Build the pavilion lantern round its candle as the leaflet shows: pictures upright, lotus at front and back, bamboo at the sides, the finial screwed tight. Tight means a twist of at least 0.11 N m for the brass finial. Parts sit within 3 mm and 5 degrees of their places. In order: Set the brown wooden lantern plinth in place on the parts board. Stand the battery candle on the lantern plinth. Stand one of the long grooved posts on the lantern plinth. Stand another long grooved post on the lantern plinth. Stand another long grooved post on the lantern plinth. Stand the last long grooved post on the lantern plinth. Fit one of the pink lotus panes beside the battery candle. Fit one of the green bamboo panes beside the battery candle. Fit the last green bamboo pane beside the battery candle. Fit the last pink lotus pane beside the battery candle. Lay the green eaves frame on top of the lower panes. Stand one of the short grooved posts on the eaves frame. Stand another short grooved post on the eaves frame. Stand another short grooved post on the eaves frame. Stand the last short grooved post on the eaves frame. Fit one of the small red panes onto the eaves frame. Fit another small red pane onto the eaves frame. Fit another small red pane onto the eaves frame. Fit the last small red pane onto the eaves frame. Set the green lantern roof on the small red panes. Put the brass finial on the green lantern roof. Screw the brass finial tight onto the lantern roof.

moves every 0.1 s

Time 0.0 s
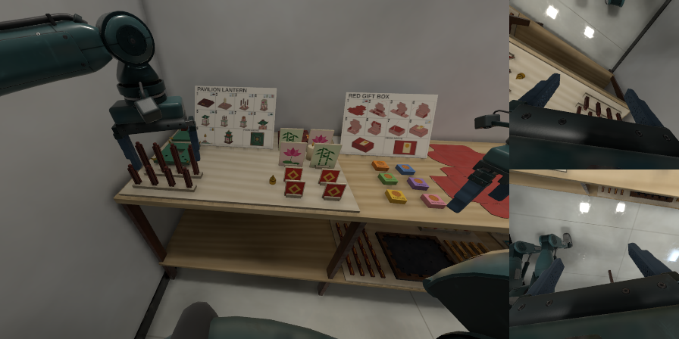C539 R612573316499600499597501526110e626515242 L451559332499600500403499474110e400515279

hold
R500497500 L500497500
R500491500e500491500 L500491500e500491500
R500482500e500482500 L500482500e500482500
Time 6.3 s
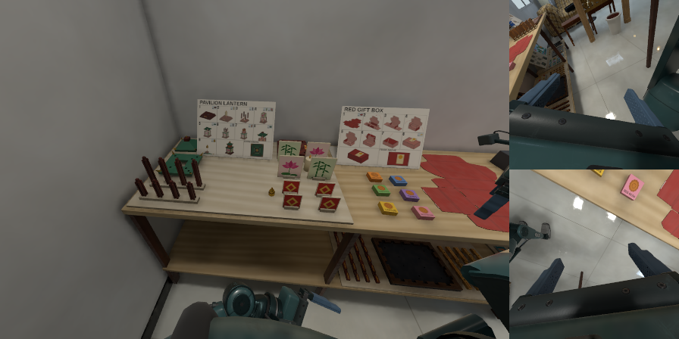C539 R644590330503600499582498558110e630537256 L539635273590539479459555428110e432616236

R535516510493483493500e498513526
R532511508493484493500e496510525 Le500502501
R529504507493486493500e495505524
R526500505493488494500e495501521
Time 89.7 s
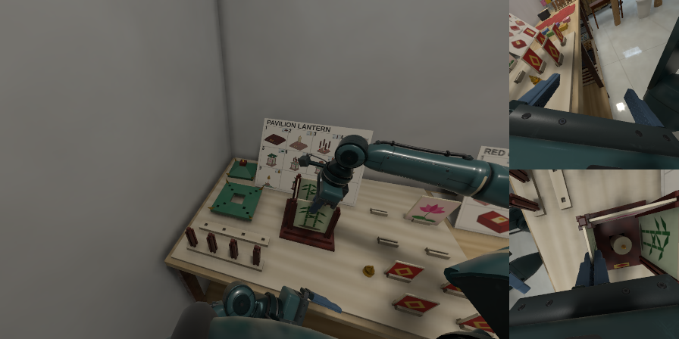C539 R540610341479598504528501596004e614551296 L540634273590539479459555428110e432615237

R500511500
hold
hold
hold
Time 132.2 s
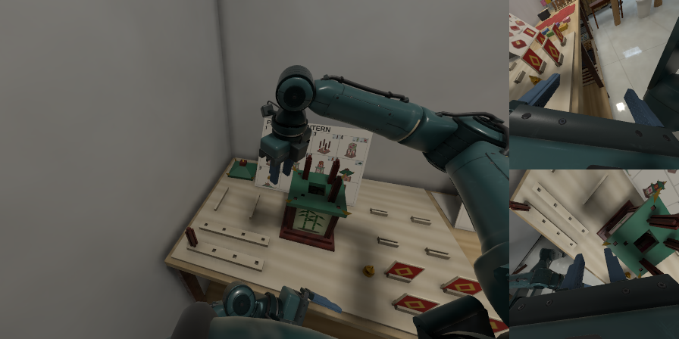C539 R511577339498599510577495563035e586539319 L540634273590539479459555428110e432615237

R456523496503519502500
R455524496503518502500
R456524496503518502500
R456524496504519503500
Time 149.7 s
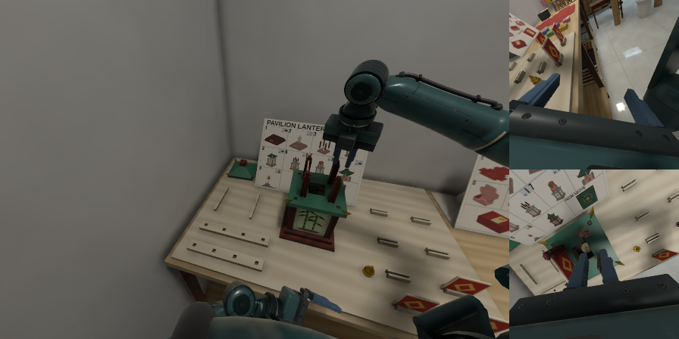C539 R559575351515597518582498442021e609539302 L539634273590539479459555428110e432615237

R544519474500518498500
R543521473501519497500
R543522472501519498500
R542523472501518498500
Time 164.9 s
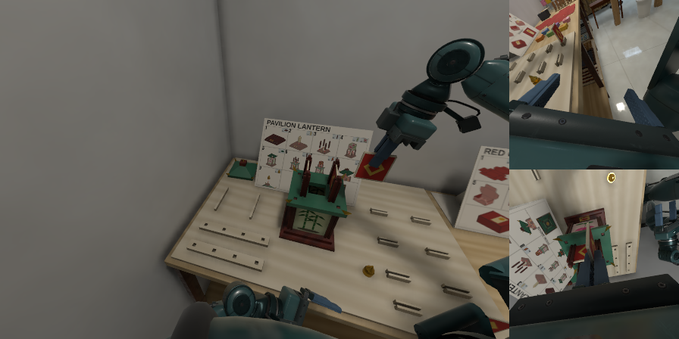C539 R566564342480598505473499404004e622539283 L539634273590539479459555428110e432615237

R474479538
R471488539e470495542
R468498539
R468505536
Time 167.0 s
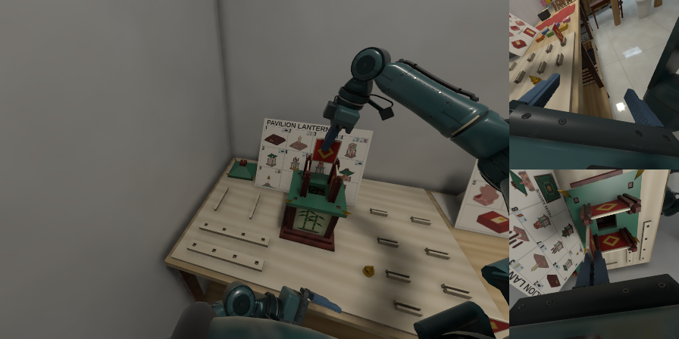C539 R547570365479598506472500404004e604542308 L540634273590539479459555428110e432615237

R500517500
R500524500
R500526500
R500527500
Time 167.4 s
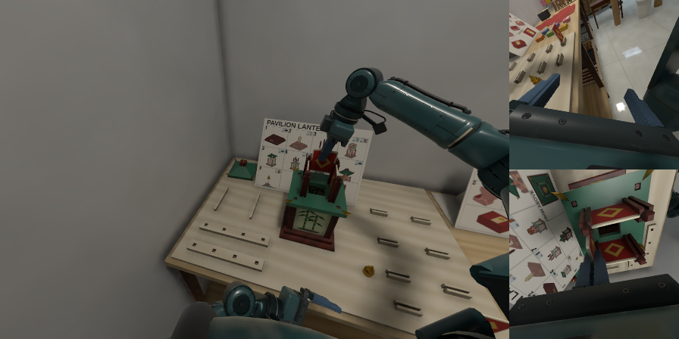C539 R547581365479598506472500404004e605545306 L539634273590539479459555428110e432615237

R500526500
R500522500e502503498
R500516500500500500514
R500507500
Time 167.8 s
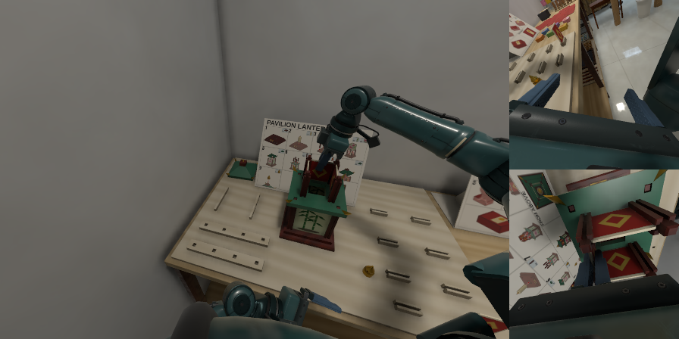C539 R547589365479598505472499404010e606547305 L539634273590539479459555428110e432615237

hold
R501500500
hold
hold
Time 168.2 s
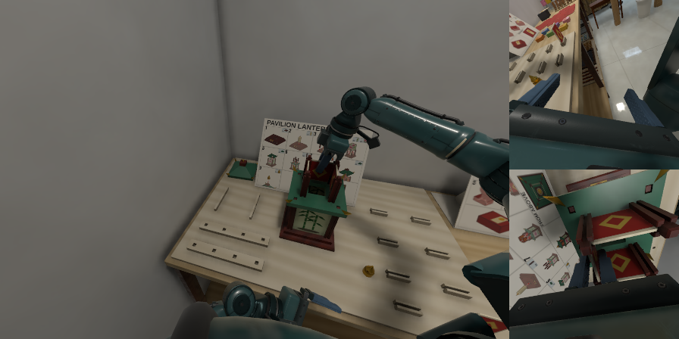C539 R547589365479598505472499404018e606547305 L539634273590539479459555428110e432615237

hold
R500484500
R501467499
R504457491
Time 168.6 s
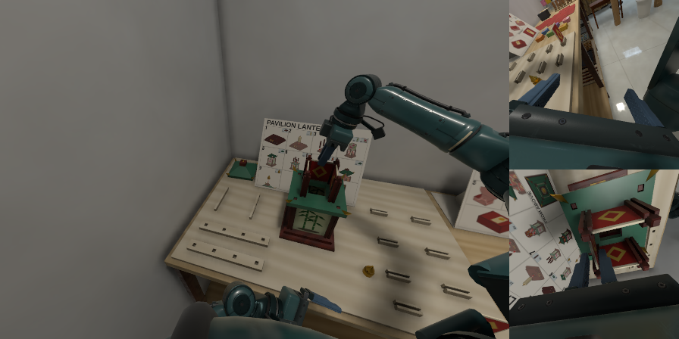C539 R547580365479598505472499404018e606545305 L540634273590539479459555428110e432615237

R510458480
R519470467
R525486458500500500503
R530502456
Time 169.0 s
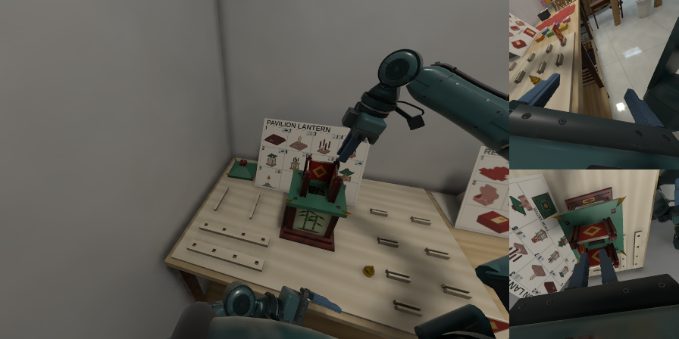C539 R556570350479598506472500404021e614542297 L539634273590539479459555428110e432615237

R532511457
R534518460
R535521462
R536524463
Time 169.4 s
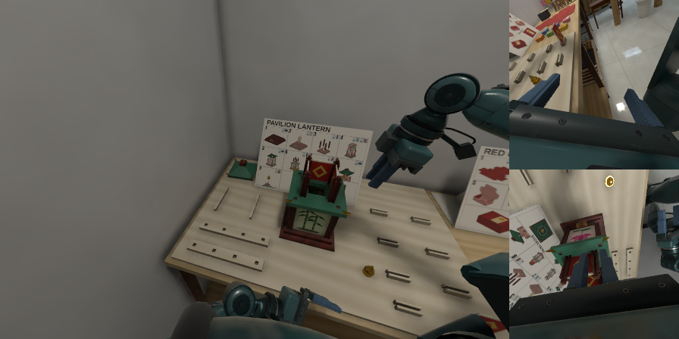C539 R571577334479598506472500404021e626539275 L539634273590539479459555428110e432615237

R536525464e513489444
R535526465e508491445
R535526466499500500503
R536526466
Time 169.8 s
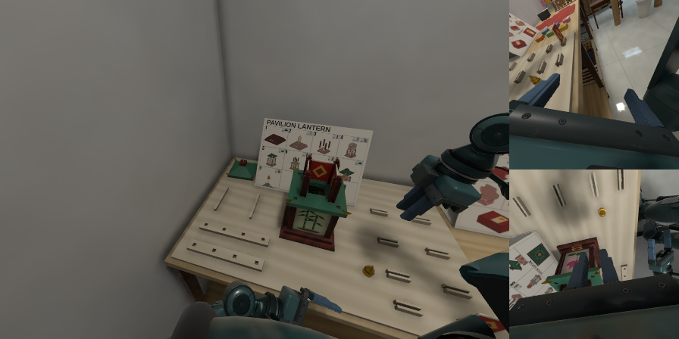C539 R586588319479598505472499404024e630535251 L539634273590539479459555428110e432615237

R536526466
R536526466500500499500
R535526466e492495458
R535526467
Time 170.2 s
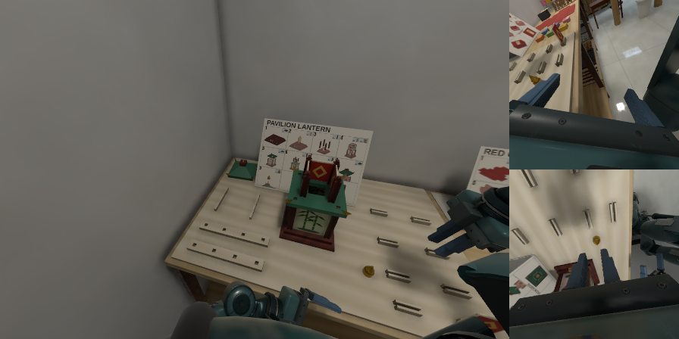C539 R601600305479598506472500404024e627531231 L539634273590539479459556428110e432616237

R536526467
R537527466
R536526466500500500503
R535526466e490502477
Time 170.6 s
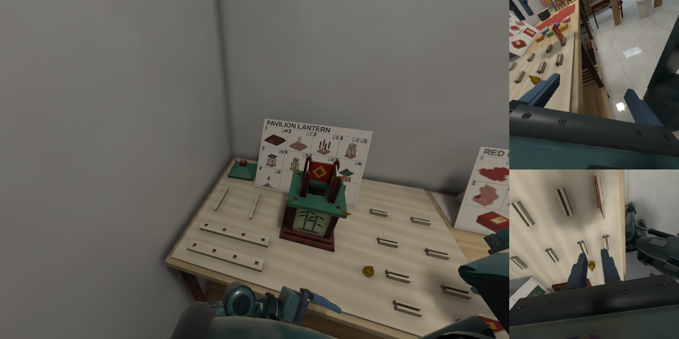C539 R616611291479598506472500404027e623529219 L539634273590539479459555428110e432615237

R534525468e492506482
R527523475e495507488
R518521482
R509513491
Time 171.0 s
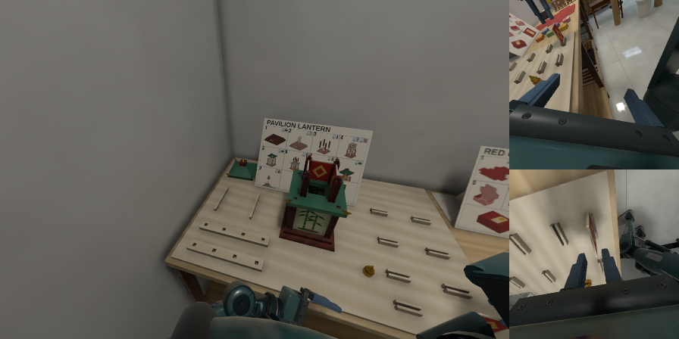C539 R626620281479598506472500404027e621531213 L539634273590539479459555428110e432615237

hold
hold
hold
R500500500
R500502500500500500497
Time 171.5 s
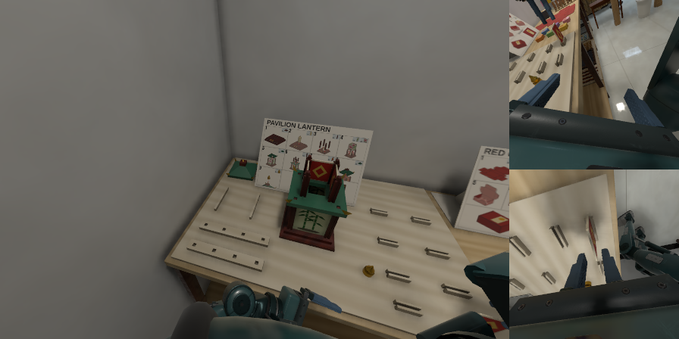C539 R627621281479598506472500404027e621532213 L539634273590539479459555428110e432615237

R500513500500500500497
R500524500
R500527500500500500497
R500522500500500499494
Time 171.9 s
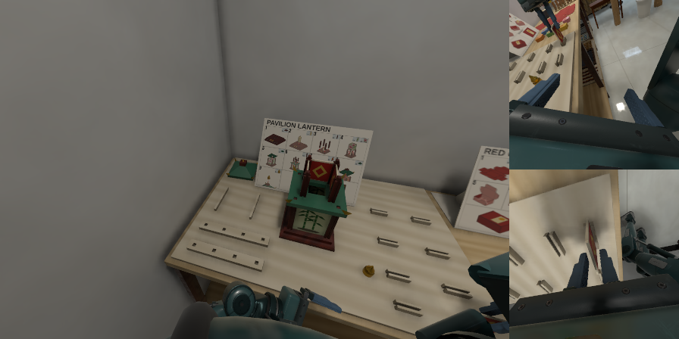C539 R627630281479598506472500404018e622534216 L539634273590539479459555428110e432615237

R500512500
R500505500500500500500
hold
hold
hold
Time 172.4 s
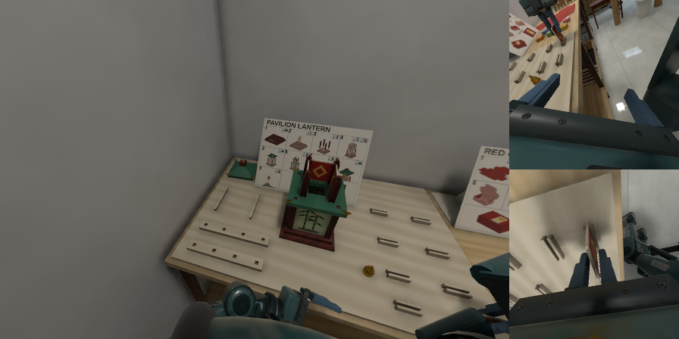C539 R627632281479598506472500404018e623535218 L539634273590539479459555428110e432615237

R500500500500500500483
hold
hold
hold
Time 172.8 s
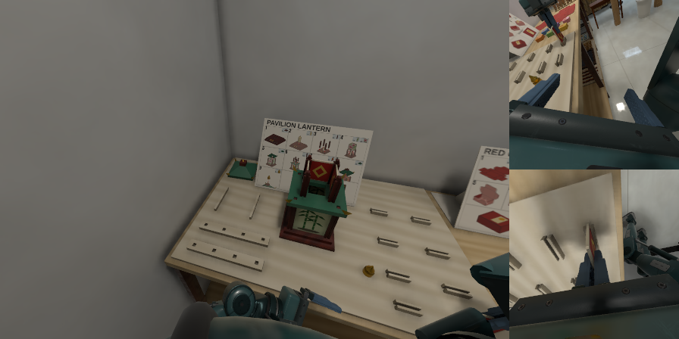C539 R627632281479598506472500404004e623535218 L539634273590539479459555428110e432615237

hold
hold
R500492501e498500496
R498477502e495494490
R491467507
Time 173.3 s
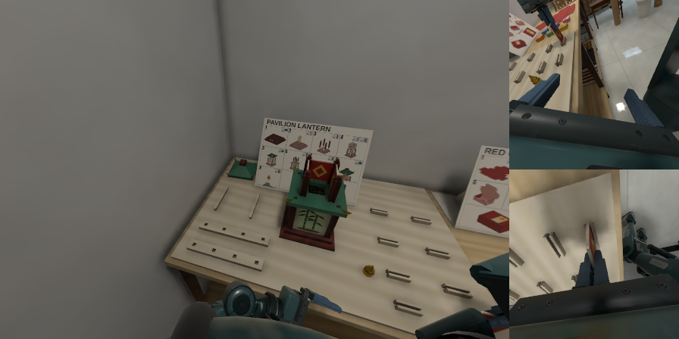C539 R626628281479598506472500404004e622534216 L539634273590539479459555428110e432615237

R479465516
R470466523
R467467526
R466468526e505497512
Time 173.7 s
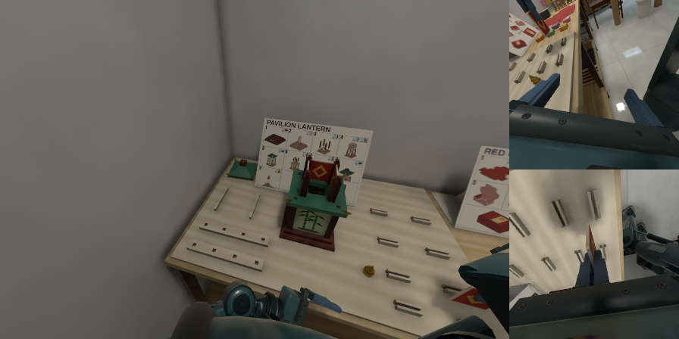C539 R615613289480598506472500404004e622529217 L540634273590539479459555428110e432615237

R466468526e506500514
R466468526e507501518
R467468526e508501523
R467468526e509503526
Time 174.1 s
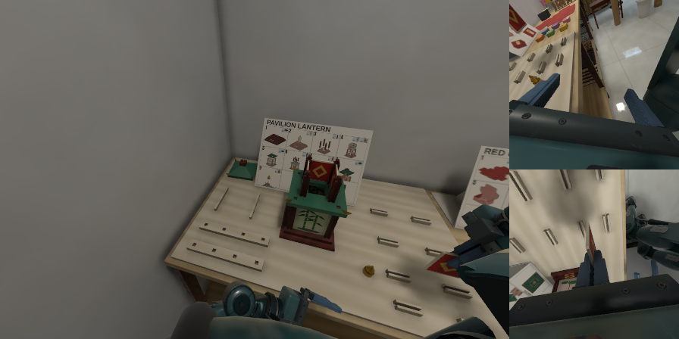C539 R601599300480598505472499404004e625529225 L540634273590539479459555428110e432615237

R466467526e509505530
R467468526e508506536
R466468526e508507539
R466468526e506510545
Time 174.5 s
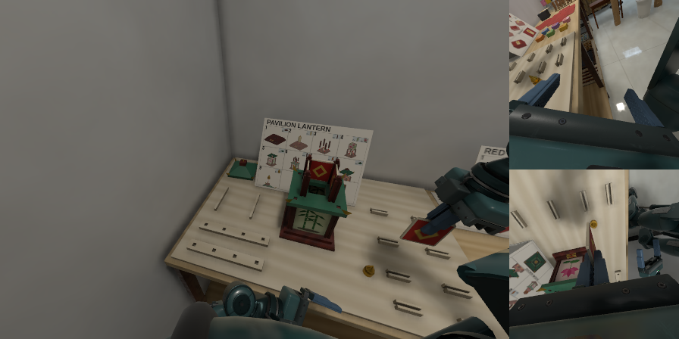C539 R587585311480598505472499404004e629531240 L540634273590539479459555428110e432615237

R467468526
R467468526
R466468527
R465471527
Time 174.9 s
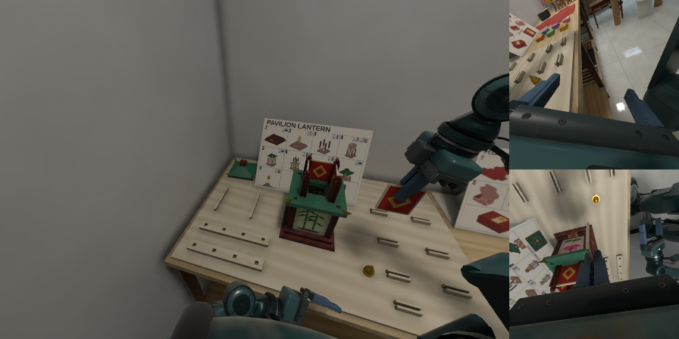C539 R573572322480598505472499404004e629536262 L540634273590539479459555428110e432615237

R464473528
R462477530
R460481531
R460487531
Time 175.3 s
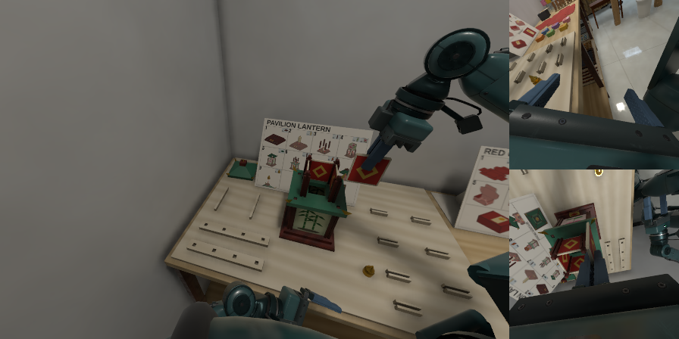C539 R557562334480598505472499404004e619541288 L540634273590539479459555428110e432615237

R459491531e467500548
R466501526
R477513517
R489518509
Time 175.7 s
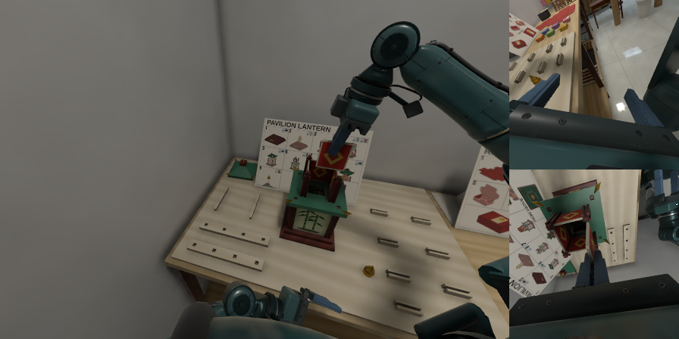C539 R542562345480598505472499404004e608542303 L540634273590539479459555428110e432615237

hold
hold
hold
R500502500
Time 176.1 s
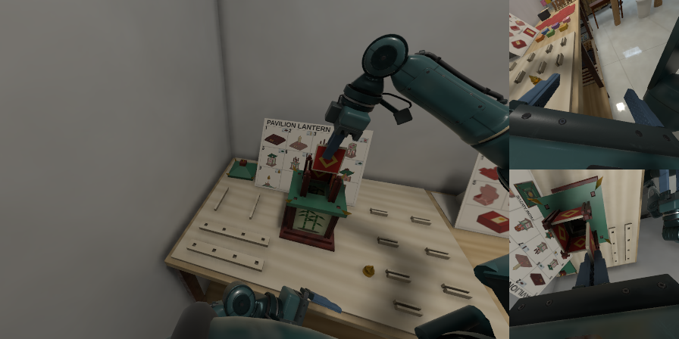C539 R541564346480598505472500404004e608543303 L540634273590539479459555428110e432615237

R500505500
R500508500
R500510500
R500511500
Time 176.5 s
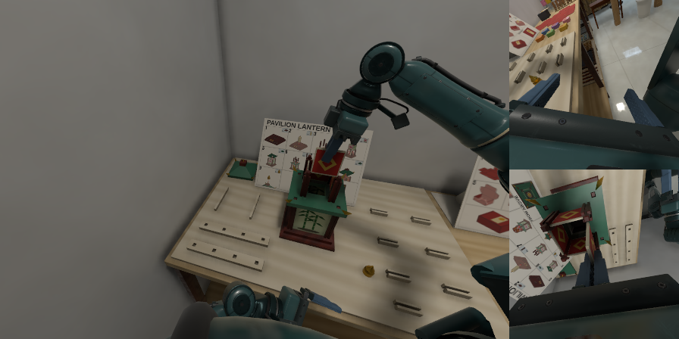C539 R541567346480598505472500404004e609544303 L539634273590539479459555428110e432615237

R500511500
R500507500
hold
hold
hold
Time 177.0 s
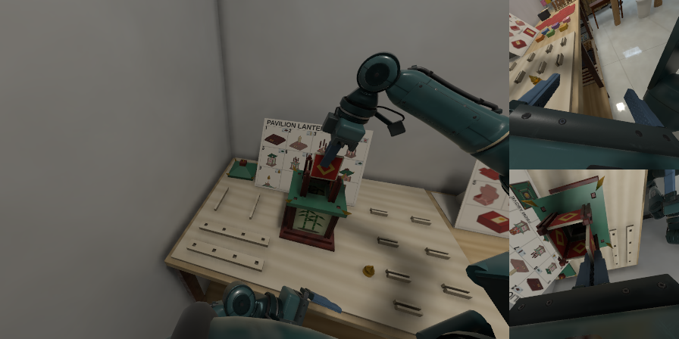C539 R541570346480598505472500404004e609544302 L539634273590539479459555428110e432615237

R500508500
R500516500
R500524500
R500527500
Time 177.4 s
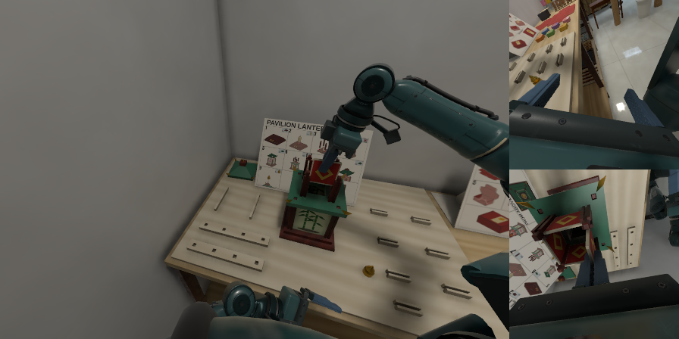C539 R541576346480598505472499404004e610546301 L539634273590539479459555428110e432615237

R500528500
R500526500
R501521500
R501515500500500500514
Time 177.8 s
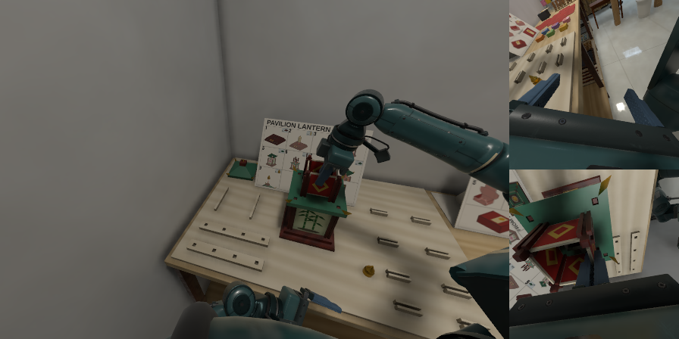C539 R541587346480598505472499404004e612549299 L539634273590539479459555428110e432615237

R500508500
hold
hold
hold
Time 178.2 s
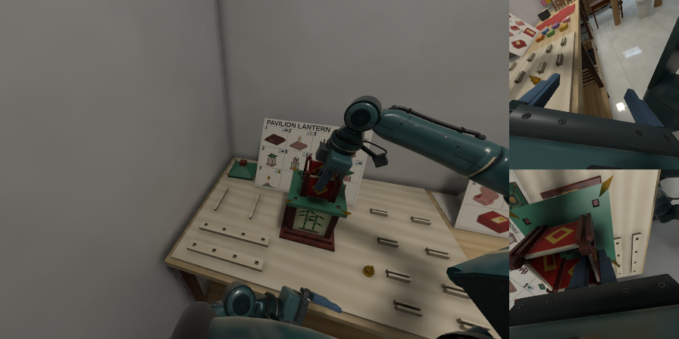C539 R541589346480598505472499404018e612550298 L539634273590539479459555428110e432615237

hold
R500485500
R501470501500499499504
R506465504501494496500
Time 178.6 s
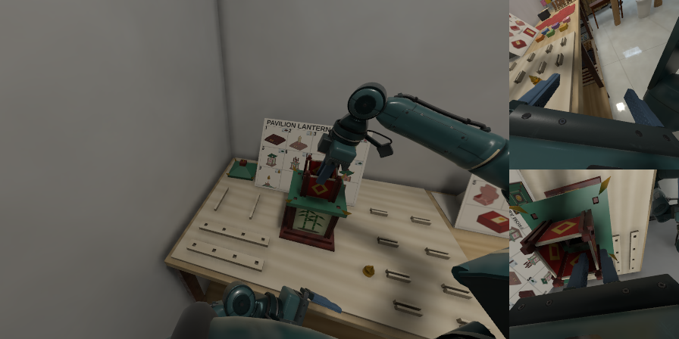C539 R542581346481598505474500403022e611548300 L539634273590539479459555428110e432615237

R512468508502489493506
R519473513502486492500
R524479517502485491505
R528488519502485491500e497491504
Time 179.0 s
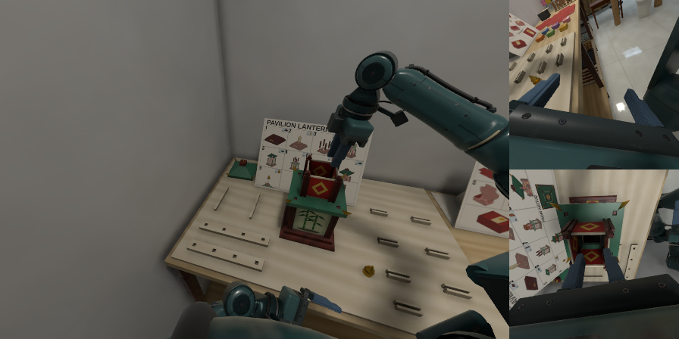C539 R550571352491599506495505400032e608545303 L539634273590539479459555428110e432615237

R530496521503485491505
R531502522503485490500
R531507522503485490505
R530510521503484490500
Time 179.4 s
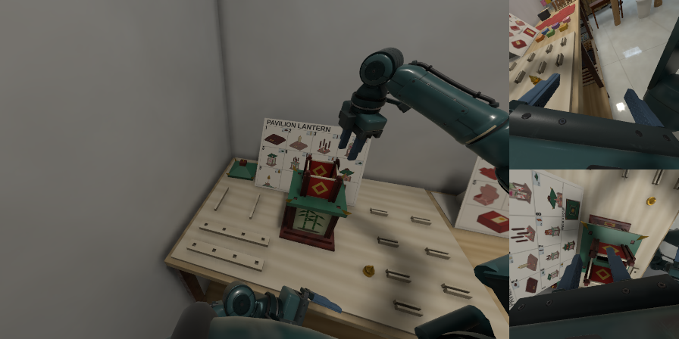C539 R563572362503600509518509402042e608543303 L540634273590539479459555428110e432615237

R530512521503484491505
R529513521503485491500
R528514521503485490505
R528513521503485490500
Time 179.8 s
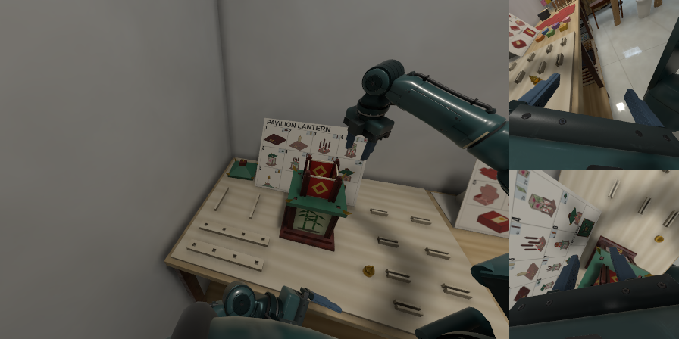C539 R575578371514598515541508409052e609544303 L539634273590539479459555428110e432615237

R527513520503485491504
R524515518503486492500
R519515514502488493500
R510510507502493495500
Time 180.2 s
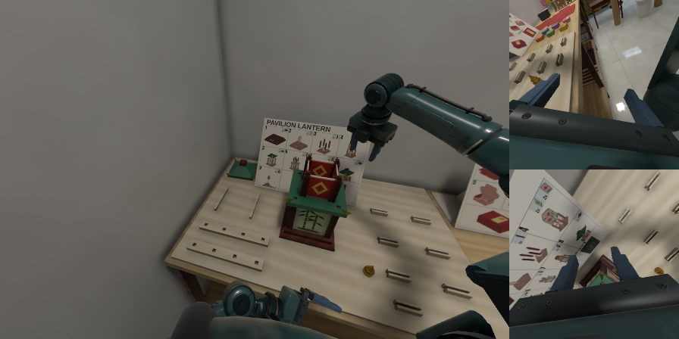C539 R585584378521595522558506419056e609545302 L539634273590539479459555428110e432615237

R503503502501498498500
hold
hold
hold
hold
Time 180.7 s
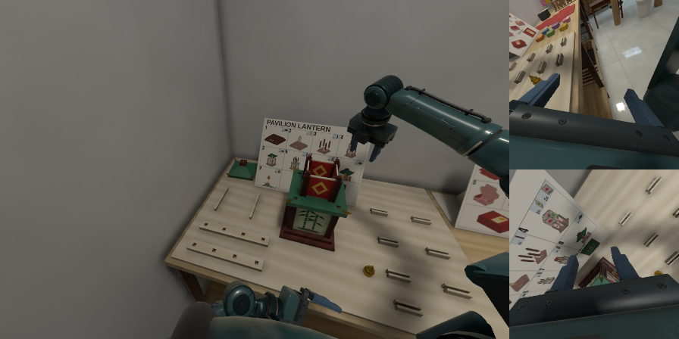C539 R585584378522595523559506419056e610545301 L539634273590539479459555428110e432615237

R500498500e501495499 L500497500
R500491500e501488499 L500491500e501491498
R500483500e500481500 L500484500e501483498
R500479500e500478500 L500479500e501479499
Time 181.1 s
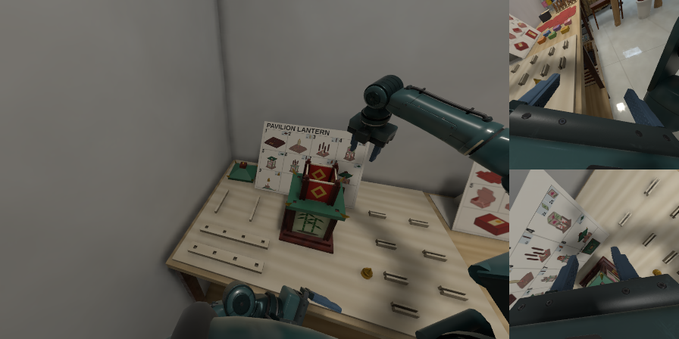C539 R585584378522595523559506419056e610546301 L539633273590539479459556428110e432617237

R500481500e500480500 L500481500e500480500
R500488500e500487500 L500487500e500486500
R500495500
hold
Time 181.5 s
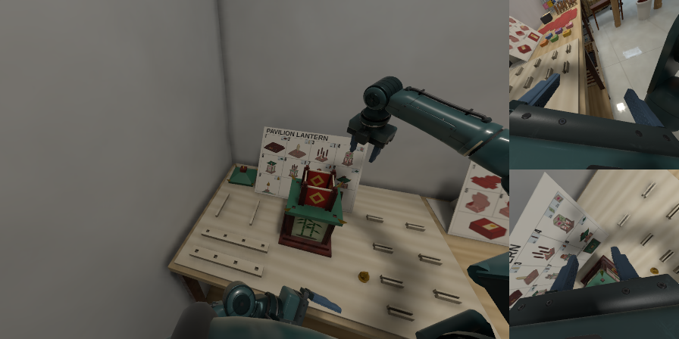C539 R585584378522595523559506419056e610545301 L539634273590539479459556428110e432615237

hold
hold
hold
B500500503
B502502512
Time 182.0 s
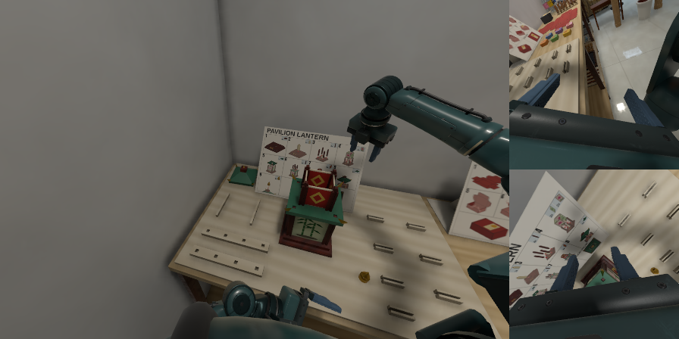C539 R585584378522595523559506419056e610545301 L539634273590539479459555428110e432615237

B505505526
B508508541
B510510553
B511512564
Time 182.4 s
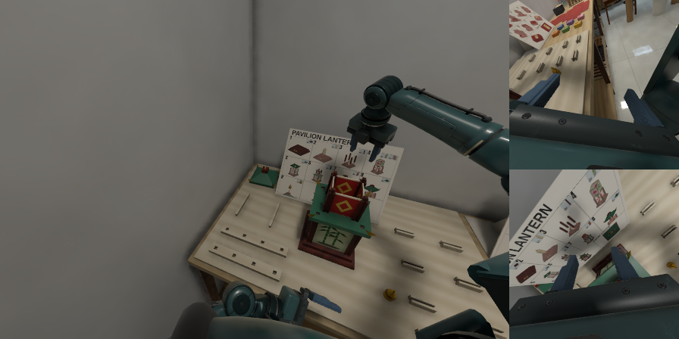C539 R585584378521595523559506419056e612545298 L539634273590539479459555428110e433615238

B512513571
B512514574
B512514572
B512513568
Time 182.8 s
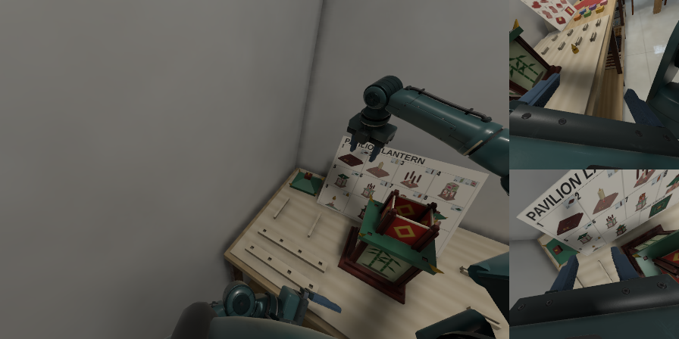C539 R585584378522595522559506419056e613545298 L539634273590539479459555428110e434615238

B511511562
B509509551
B506507538
L501500499 B504504523
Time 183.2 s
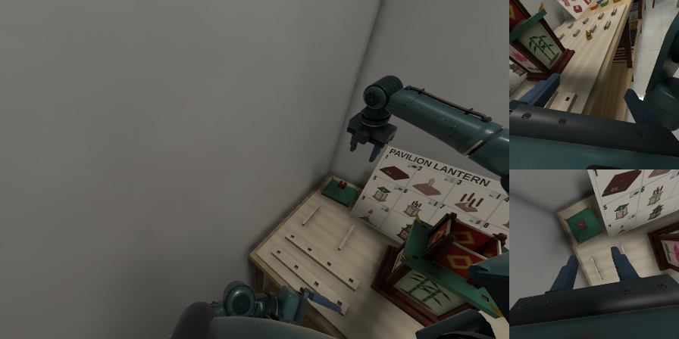C539 R585584378522595522559506419056e611545300 L540634273590539479459555428110e433615237

hold
hold
hold
hold
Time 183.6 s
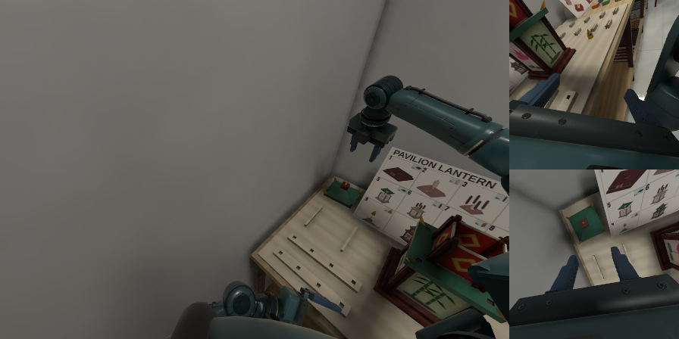C539 R585584378522595523559506419056e610545301 L539634273590539479459555428110e432616237

hold
hold
hold
R504507506500498499500
R507516513501497498500
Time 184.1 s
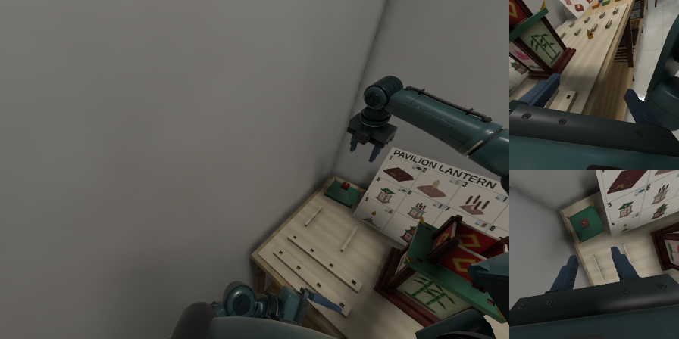C539 R585585379522595523560506420056e610545302 L540634273590539479459556428110e433615237

R510529519501495497500
R512540522501494497500
R512545523501494497500
R512545523501494497500
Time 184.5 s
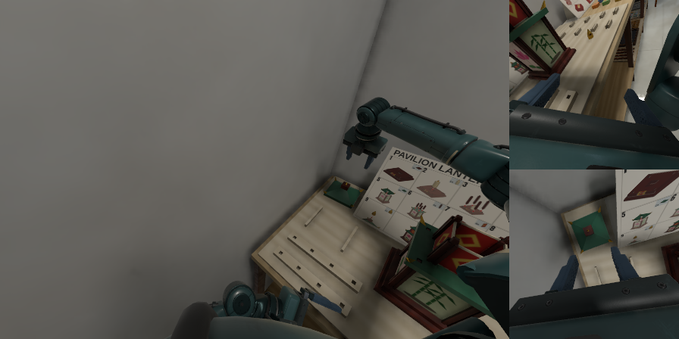C539 R590600388524594526566504425056e606550304 L540634273590539479459555428110e432615237

R512544522502494496500
R512545522502494496500
R512545522502494497500
R511543521501494497500
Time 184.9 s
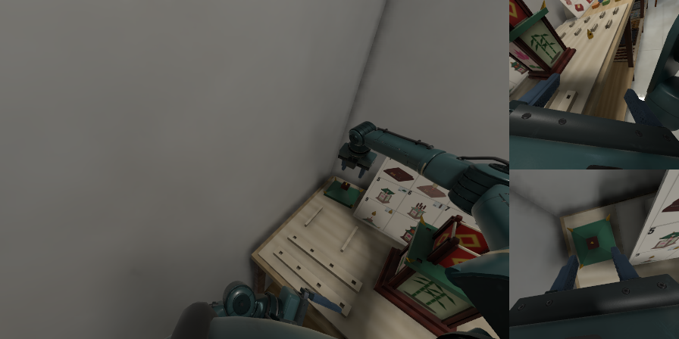C539 R595619397526592530572502431056e599557309 L540634273590539479459555428110e432615237

R509537517501495497500e478513512
R506529512501496498500e482509509
R503515506
R501506501501499499500
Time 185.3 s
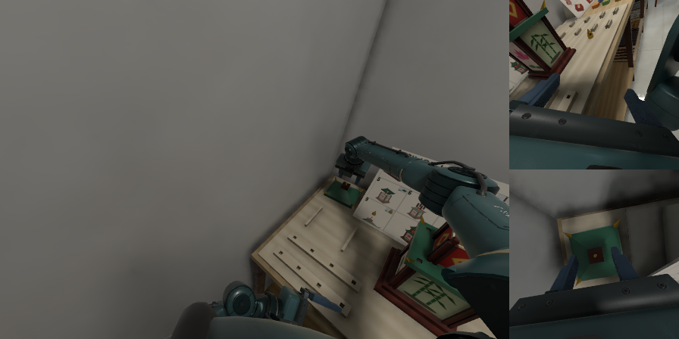C539 R598631402527591531576500435056e592561313 L540634273590539479459555428110e432615237

hold
hold
R500512501500501500495
R500524501500501500485
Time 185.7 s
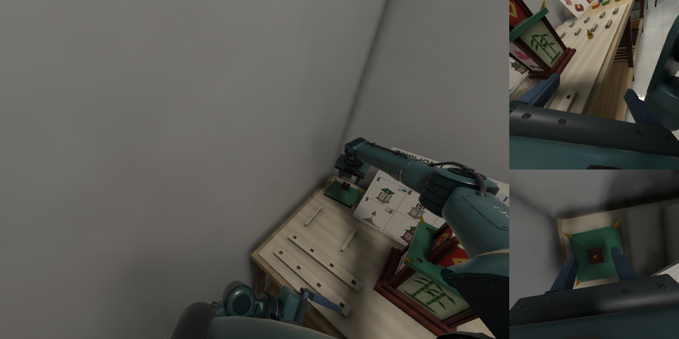C539 R598633402527591532576500435055e591562313 L540634273590539479459556428110e432615237

R499526500
R500520500
R500511500
hold
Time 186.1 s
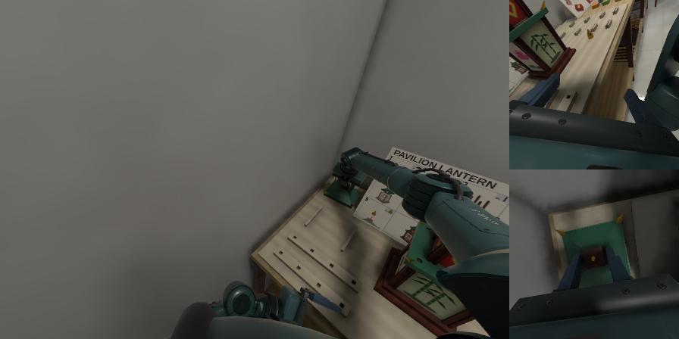C539 R598642402527591532576500434041e586567314 L540634273590539479459555428110e432615237

hold
R500500500500500500477
hold
hold
